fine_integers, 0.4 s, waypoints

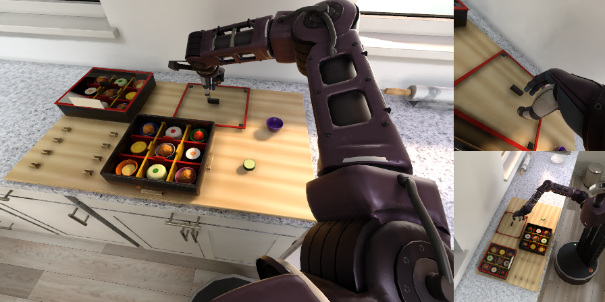R 623 -289 1024, 0 0 -100, 76 -66 0, 32, tips 13 17 104, 20 61 106, 5 62 105, -8 34 55, -18 33 50. Base. Camera 116 -43 1419, 53 -32 -79, -52 -85 0
62305,-28875,102423,-28575,-13037,51,3236,1259,1682,10442,1991,6116,10552,510,6240,10528,-789,3403,5519,-1817,3281,5026,0,0,0

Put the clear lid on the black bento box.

66527,-32254,100645,-28507,-13328,3,2454,1272,2017,10393,1989,5782,10499,511,5893,10527,-795,3401,5470,-1803,3283,4959,9,11,0
